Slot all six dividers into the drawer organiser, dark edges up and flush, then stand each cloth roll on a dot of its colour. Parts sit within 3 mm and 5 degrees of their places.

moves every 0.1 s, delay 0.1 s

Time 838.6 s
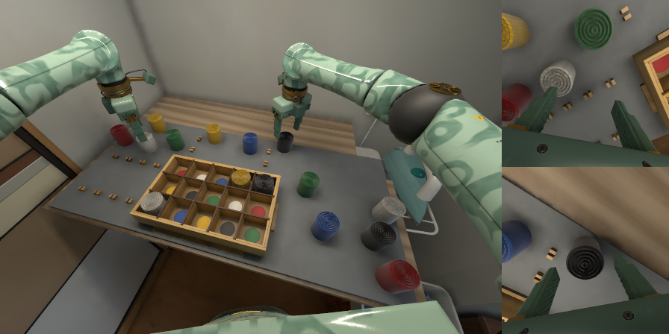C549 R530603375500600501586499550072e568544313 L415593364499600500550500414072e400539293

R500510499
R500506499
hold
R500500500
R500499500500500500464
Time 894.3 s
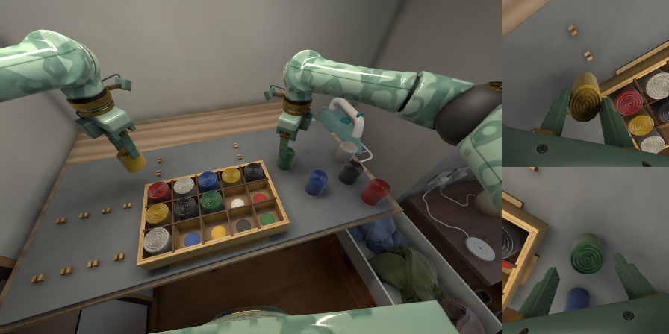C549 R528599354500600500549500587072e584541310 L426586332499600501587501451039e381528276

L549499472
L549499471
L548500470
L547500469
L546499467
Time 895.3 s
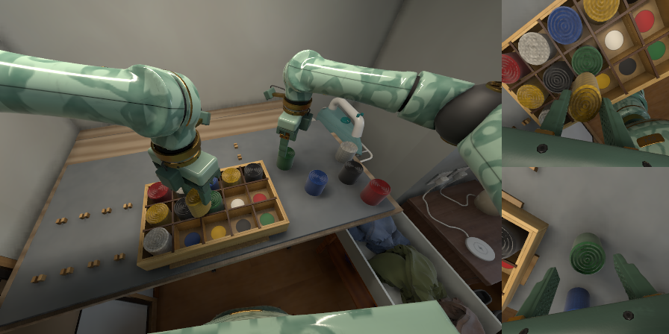C549 R528599354500600500549500587072e584541310 L475586298499600500587501450039e405518293

L511507490
hold
hold
L501499499
L501500499
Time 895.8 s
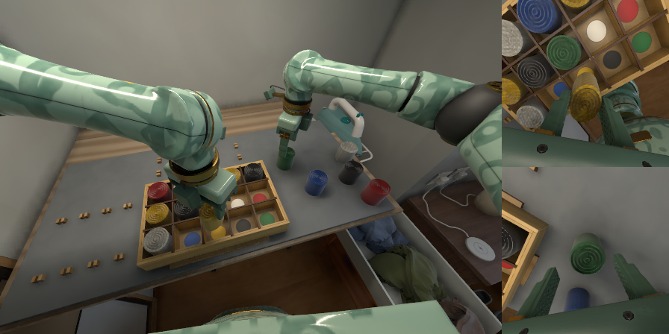C549 R528599354500600500549500587072e584541310 L479589295500600500587500450039e408518294

L500506499
L499514498500500499500
L500521498
L500526499
L500527499
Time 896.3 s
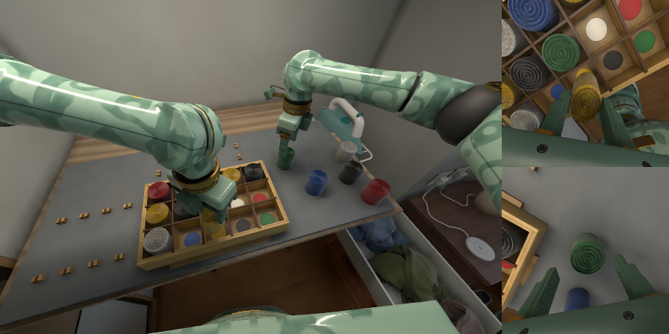C549 R528599354500600500549500587072e585541310 L479596294500600500587499450039e408525296

L500525499
L500517499
L500509499
L500504500
L500502500
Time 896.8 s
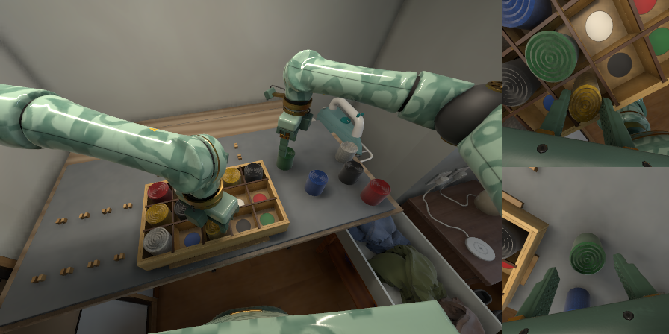C549 R528599354500600500549500587072e584541310 L479606294501600500587499450039e409531297

hold
hold
L500500499500500500524
hold
hold
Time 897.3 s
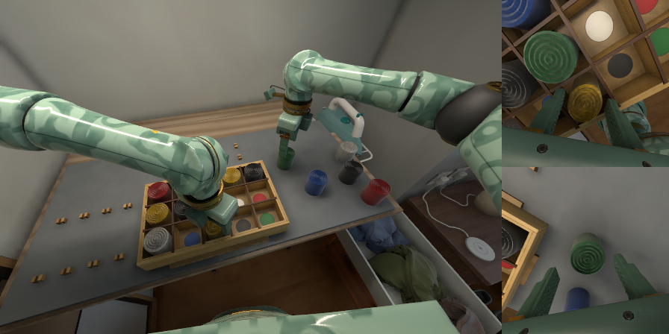C549 R528599354500600500549500587072e584541310 L479606294501600500587499450063e409531297

hold
R499500501 L500493500
R496499504500499500500 L500481500
R496499505 L493474509
L482474524
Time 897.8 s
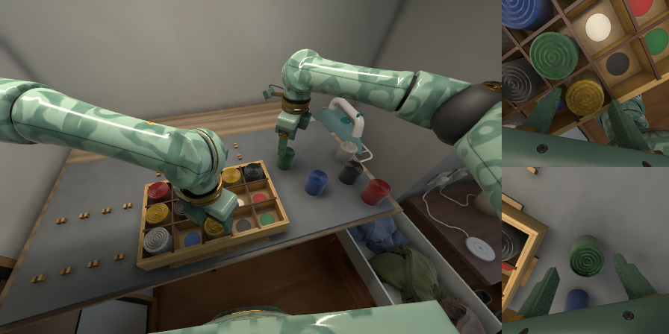C549 R527598355500600500549500587072e582541310 L478600296501600500587499450063e407526295

L472480536e473496486
L468487542e475504487
L467494545
R500499500 L467497546
L467499545
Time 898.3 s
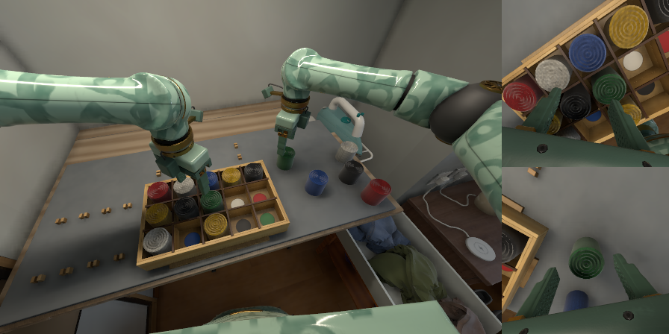C549 R527598355500600500549500587072e583541310 L461593319501600499587499450063e395527289

L466500544
L466500544
L467500545501499501500
L471500541
L477500531501500501500
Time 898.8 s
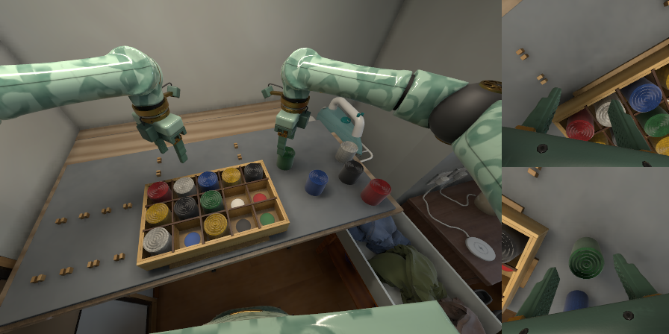C549 R527598355500600500549500587072e582541310 L444593342501600499587499451063e395531289

L486500519
L494500508
L499500502
hold
hold
R503502498
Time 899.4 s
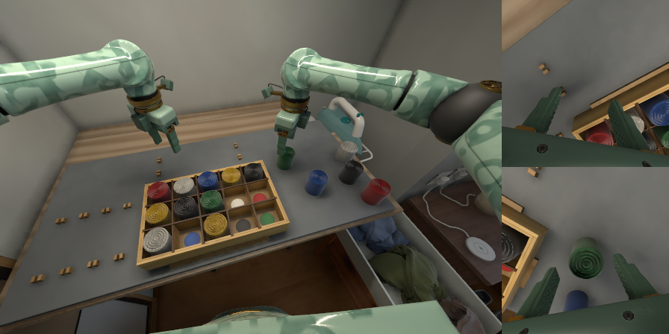C549 R527598355500600500549500587072e582541310 L440593348500600500587500451063e396532290

R505504496
R504509497501501500500
R501513499
R500515500500500500500
R500515499
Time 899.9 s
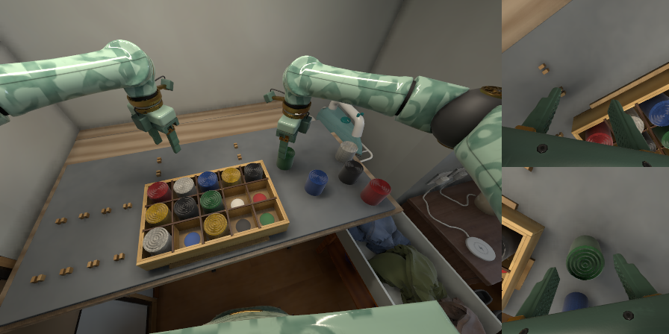C549 R528603355500600500549500587072e584544310 L440593348500600500587500451063e396532290

R500511499
R500506499
hold
hold
R500500499500500500464
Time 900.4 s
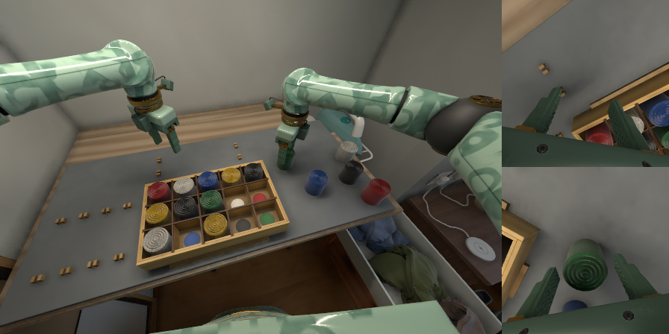C549 R528607355500600500549500587072e584546309 L440593348500600500587500451063e396532290

hold
hold
R500499500
hold
hold
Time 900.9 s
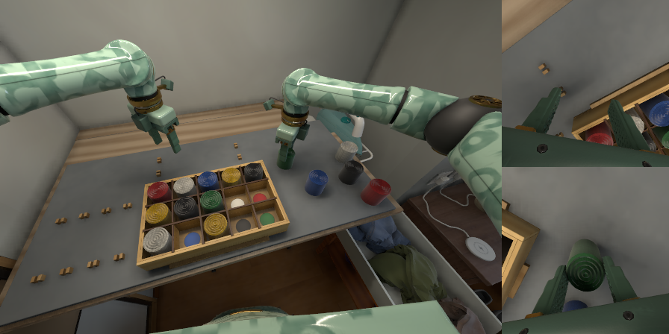C549 R528607355500600500549500587043e584546309 L440593348500600500587500451063e396532290

hold
hold
R500490499500500500493
R499479496
R496470487
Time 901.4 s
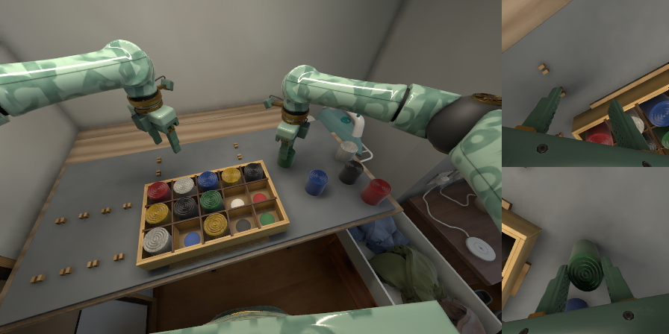C549 R528604354500600500549500587041e584545309 L440593348500600500587500451063e396532290

R492465477
R489469467
R486478460
R484486456
R483491453
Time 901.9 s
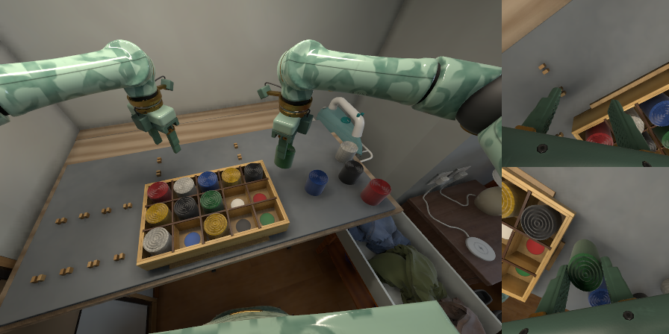C549 R521589336500600501549499587041e588533308 L440593348500600500587500451063e396532290

R483495453
R483497453
R483499453
R484499454
R487499463e488496503
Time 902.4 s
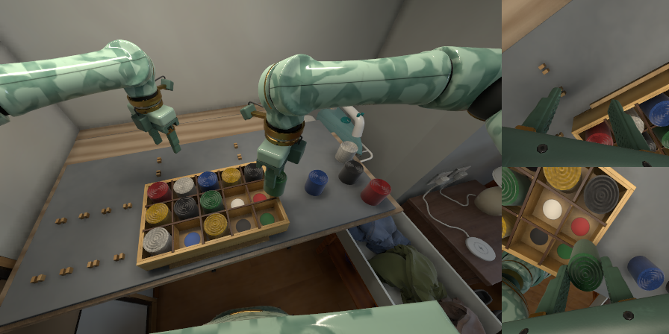C549 R512588312500600501549499587041e584528309 L440593348500600500587500451063e396532290

R491500474
R496500486499500500500
R499500495
hold
hold
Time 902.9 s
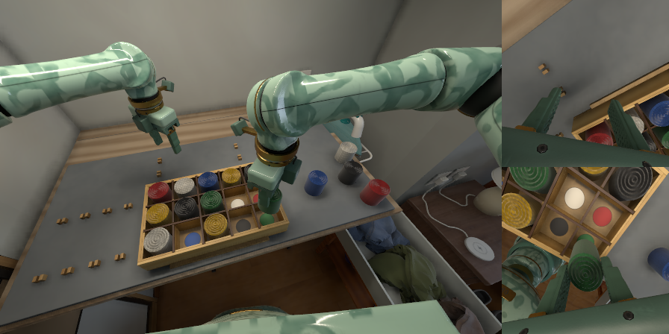C549 R510589305500600500549500587041e581528310 L440594348500600500587500451063e396532290

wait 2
R500507499
R501516498
R501522498
R501526498
R500527499
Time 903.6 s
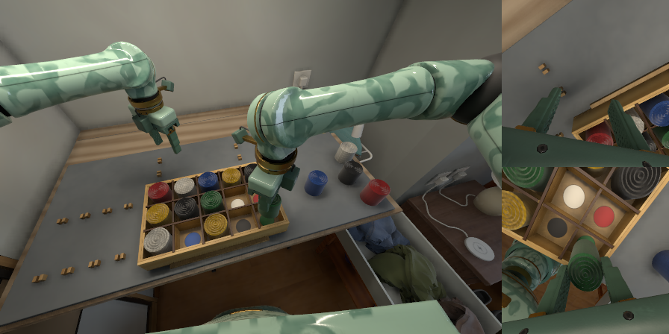C549 R510596305500600500549500587041e581534311 L440594348500600500587500451063e396532290

R500524499
R500517499
R500510500
R500504500
R500502500
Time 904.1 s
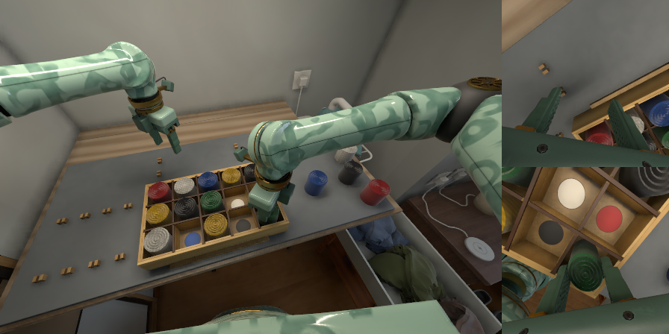C549 R510606305500600500549500587041e580541311 L440594348500600500587500451063e396532290

hold
hold
R500500499499500500522
hold
R500500499500500500500
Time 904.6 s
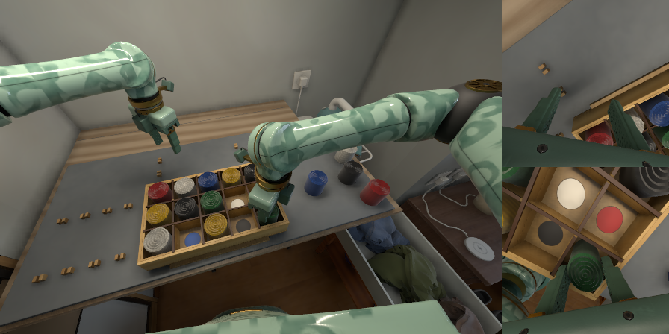C549 R510607305500600499549501587063e580541311 L440594348500600500587500451063e396532290

hold
R500497500
R501487500
R505478501e506487499
R522480504e523490493
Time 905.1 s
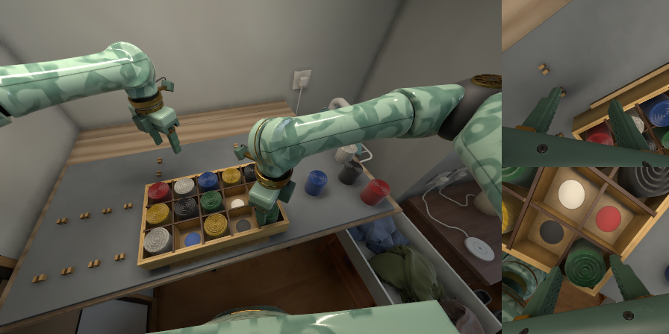C549 R511601305500600500549500587063e582537311 L440593348500600500587500451063e396532290

R541488509500500500503
R553495512
R555499512
R555500512
R554500512500500499505
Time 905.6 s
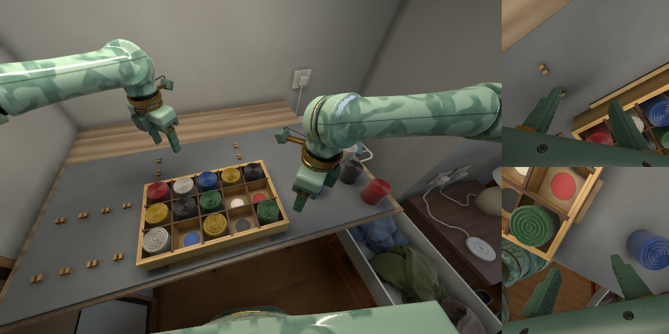C549 R537598311499600500549500587066e607536297 L440593348500600500587500451063e396532290

R555500513
R555500513
R555500512
R555500512
R556500513500500500500
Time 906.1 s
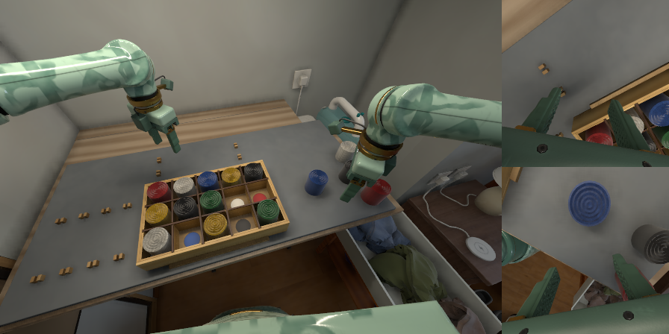C549 R567598317500600500549500587071e626538277 L440593348500600500587500451063e396532290

R553500513
R544501510
R532500507
R516499504
R505500501
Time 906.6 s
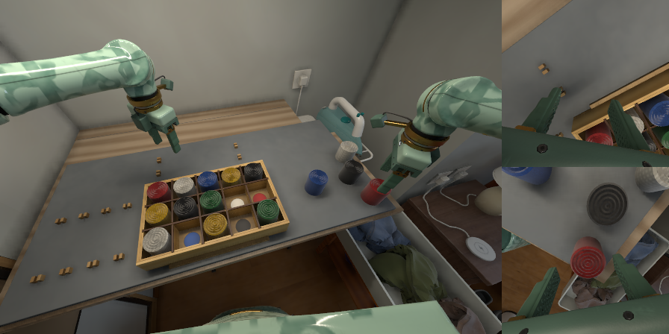C549 R587598322499600499549501587071e631539266 L440593348500600500587500451063e396532290

hold
hold
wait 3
R499499499
hold
hold
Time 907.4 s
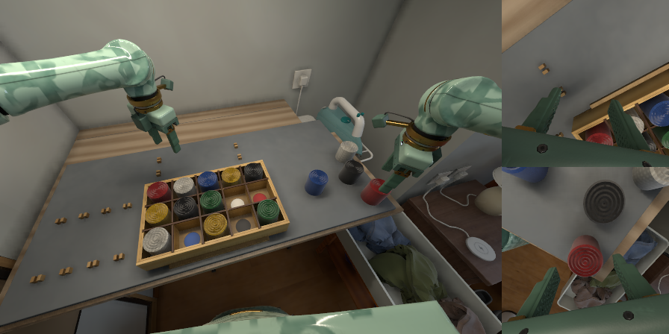C549 R587598322500600500549500587071e631539266 L440593348500600500587500451063e396532290

R500500500
hold
R500505499
R501513498
R502518498
R501518499
R500514499
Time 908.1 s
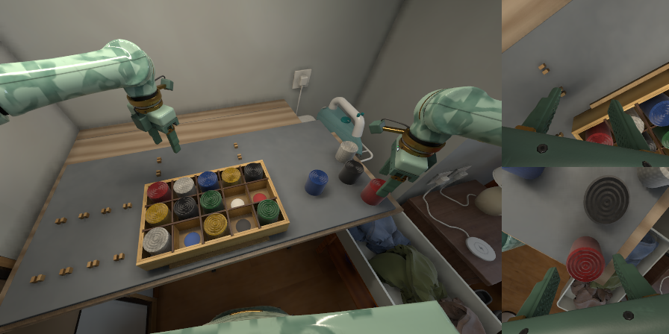C549 R587604321500600499549501587071e631541266 L440593348500600500587500451063e396532290

R500508500501500499500
R500504500
R500501499500500500500
hold
hold
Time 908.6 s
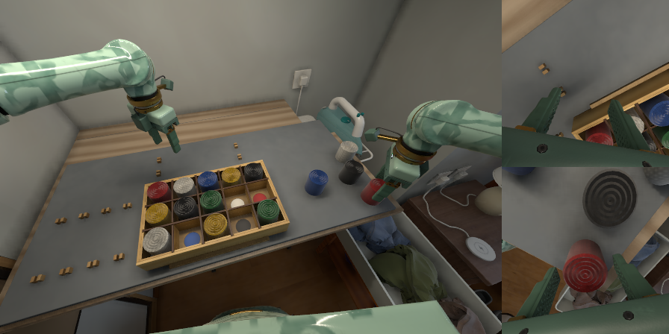C549 R587607321500600500549500587071e631541266 L440593348500600500587500451063e396532290

R500499500500500500465
hold
hold
hold
hold
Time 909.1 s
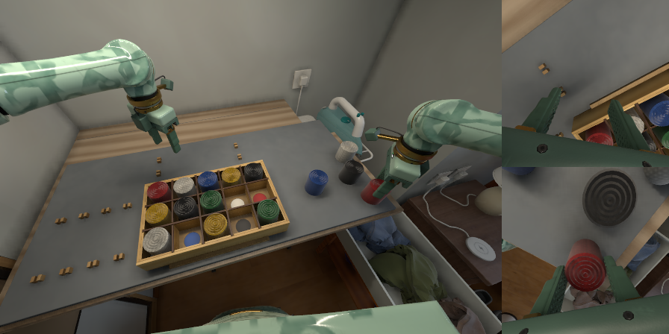C549 R587607322500600500549500587046e631541266 L440593348500600500587500451063e396532290

hold
hold
hold
R499489499500500500493
R495477499
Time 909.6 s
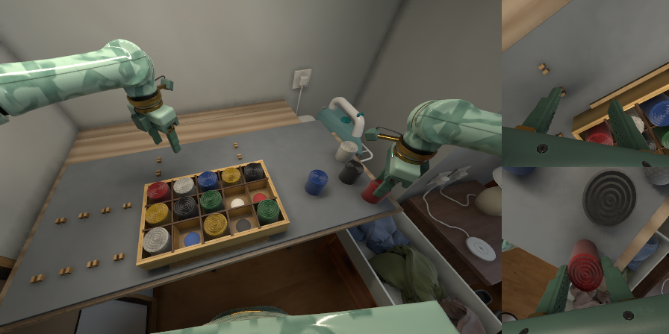C549 R587605321500600500549500587041e631541266 L440593348500600500587500451063e396532290

R484468500
R472464499
R461469499
R453478499
R449487499500500500500e477489536
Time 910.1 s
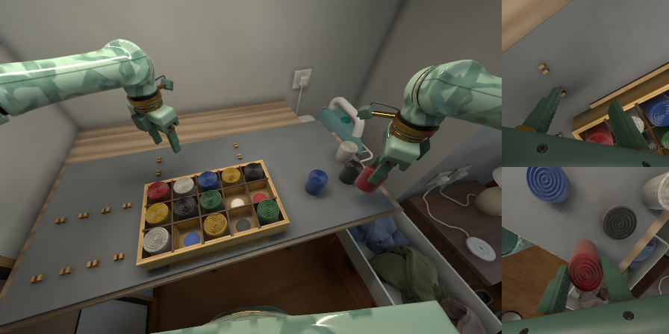C549 R571590321501600500549500587041e626536276 L440593348500600500587500451063e396532290

R447493498
R447496498
R448498498
R447499498
R447499498
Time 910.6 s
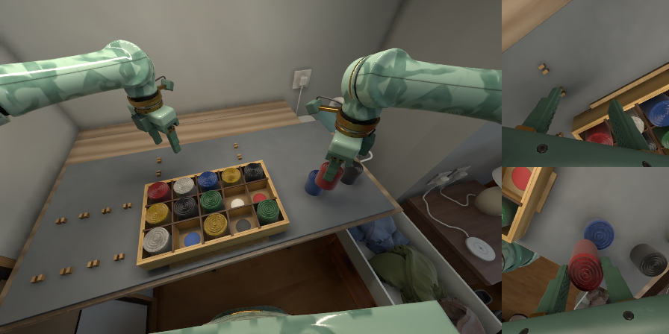C549 R542588321501600500549500587041e609532296 L440593348500600500587500451063e396532290

R447499498
R447500499
R447500499
R448500499
R458499499
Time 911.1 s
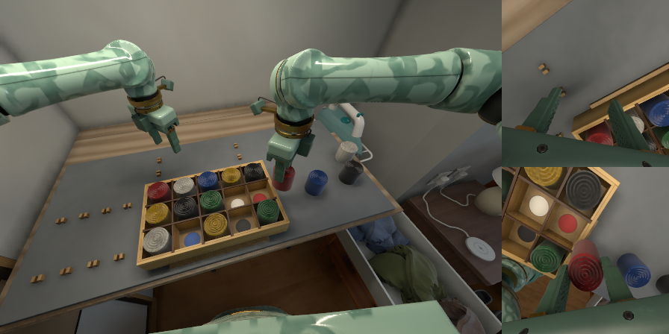C549 R513588321501600500549500587041e584529309 L440593348500600500587500451063e396532290

R471499499
R485500499
hold
hold
hold
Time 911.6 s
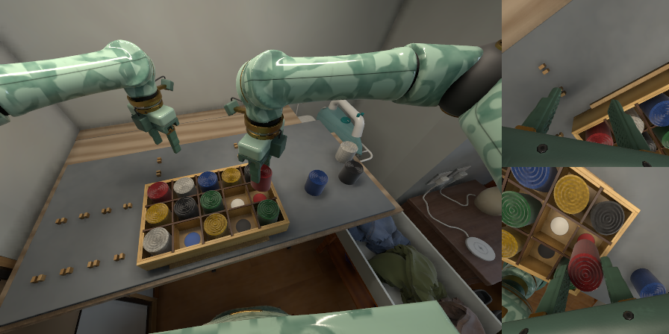C549 R505588320500600500549500587041e576529311 L440593348500600500587500451063e396532290

R500506500
R501514500
R501522500
R501526500
R500527499
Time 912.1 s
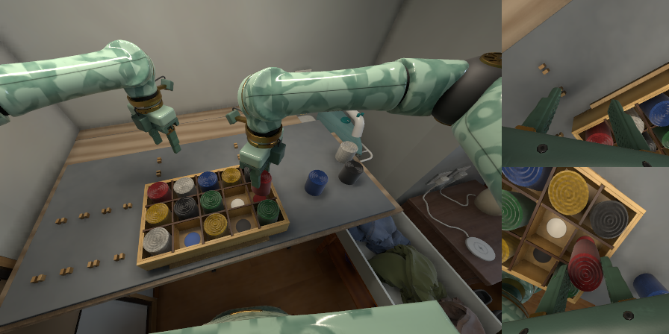C549 R506597321500600500549500587041e576535312 L440593348500600500587500451063e396532290

R500524499
R500517499
R500510500e499511500
R500505499
R500502499
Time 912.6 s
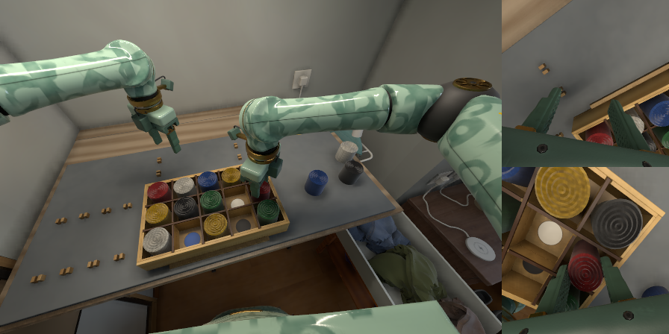C549 R506605321500600500549500587041e576541312 L440593348500600500587500451063e396532290

hold
hold
R500499500499500500522
hold
hold
hold
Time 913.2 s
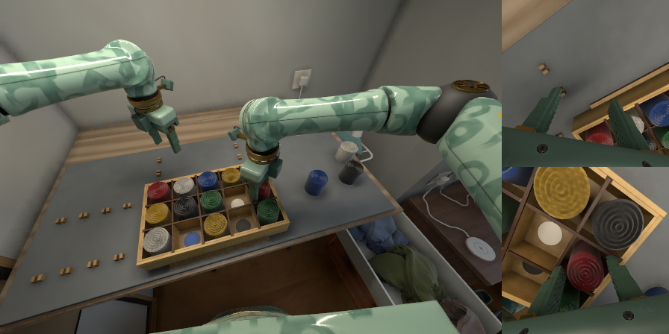C549 R506606321500600499549501587063e576542312 L440593348500600500587500451063e396532290

R501498499
R501489499
R504480501
R519479505
R536483510500500500503
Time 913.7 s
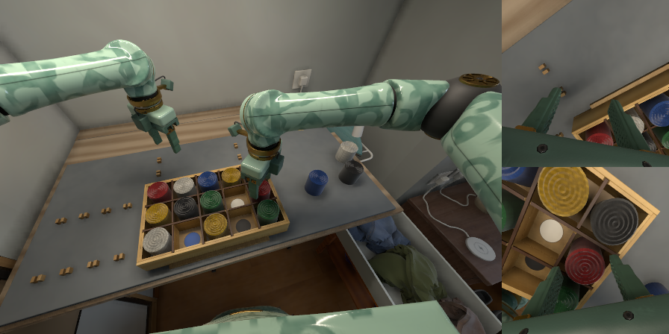C549 R506601321500600499549500587063e577538312 L440593348500600500587500451063e396532290

R547490513
R551497513500500500503
R551500513
R550500514500500500503
R550500514
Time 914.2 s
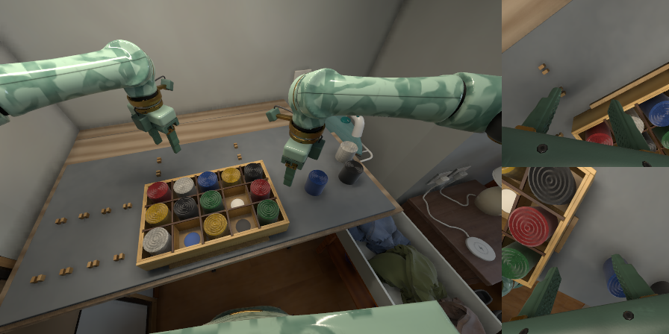C549 R533597328499600500549501587071e602537301 L440593348500600500587500451063e396532290

R551500514
R551500514
R551500514
R550501514
R548502514
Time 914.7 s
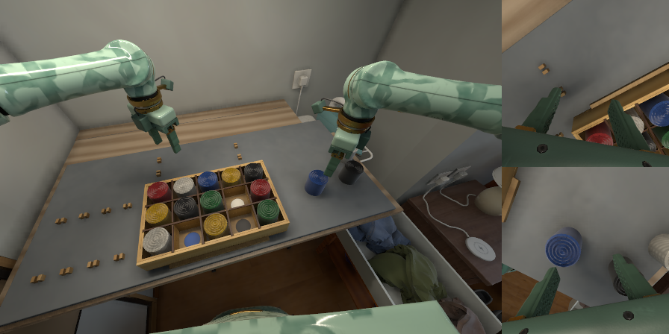C549 R561597336499600499549501587071e617539288 L440593348500600500587500451063e396532290

R538504511
R527506507
R513504503
R504501501
hold
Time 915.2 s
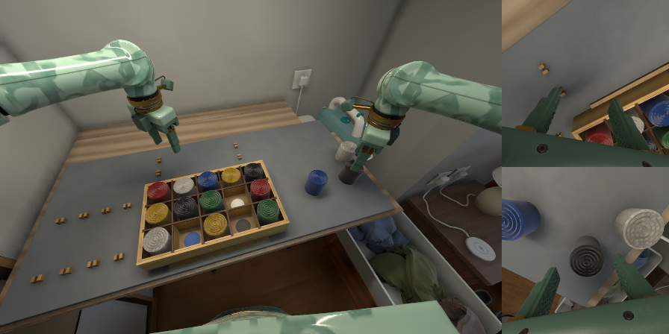C549 R576599340499600499549501587071e620540284 L440593348500600500587500451063e396532290

hold
R501507499
R502515498
R502517498
R500514499
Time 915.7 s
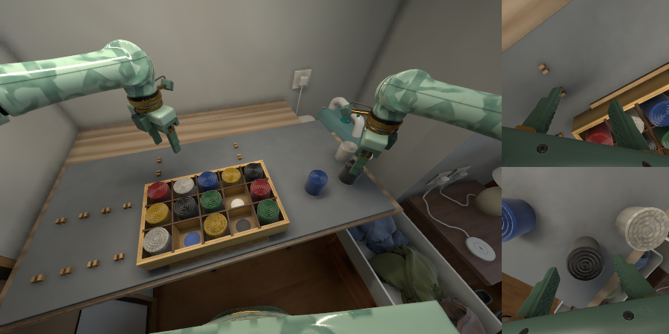C549 R577604340500600499549501587071e621542284 L440593348500600500587500451063e396532290

R499510499501501500500
R500505500
R500502499500500500500
hold
hold
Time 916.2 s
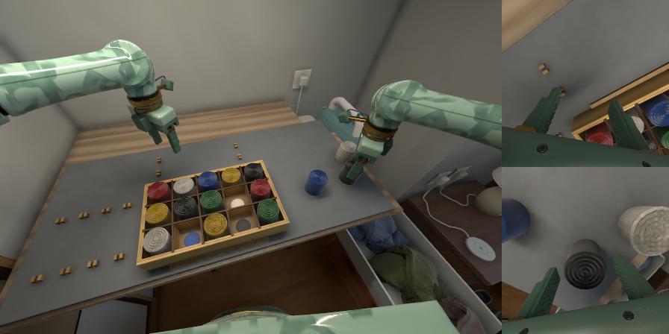C549 R577607340500600500549500587071e621544284 L440593348500600500587500451063e396532290

R500500500500500500465
hold
hold
hold
hold
